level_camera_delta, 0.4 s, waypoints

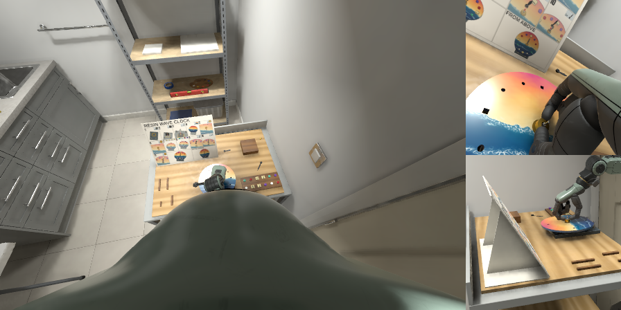R -93 906 390, 0 100 0, 11 0 99, 6, tips 23 37 129, 24 71 131, 8 54 76, -14 51 67. Base. Camera 968, 0 85 53, 100 0 0

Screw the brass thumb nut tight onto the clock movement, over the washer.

R501501498500550500494t500505498i501494497m500500500r500500500 B500500500
